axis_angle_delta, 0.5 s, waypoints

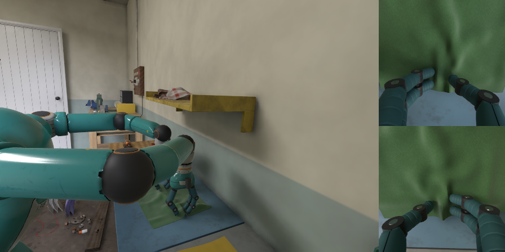R 571 -191 17, 0 -1 -100, 100 9 0, 26, tips 0 -22 145, 12 21 146, -12 21 146. L 553 -5 17, 0 0 -100, -100 -7 0, 23, tips 0 19 146, 12 -20 146, -12 -21 146. Base. Camera 335 -725 427, 42 89 -18, 91 -42 4

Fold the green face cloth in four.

right position: 0.0 0.0 -0.3; rotation: -0.10 0.95 -0.31 0.3; gripper: 1.0; thumb: 0.0 0.9 0.0; index: 0.0 -0.7 0.0; middle: 0.0 -0.8 0.0
left position: 0.0 0.0 -0.3; rotation: 0.21 0.93 -0.29 0.4; gripper: 0.6; thumb: 0.0 -0.9 -0.1; index: 0.0 0.9 0.0; middle: 0.0 0.7 0.0
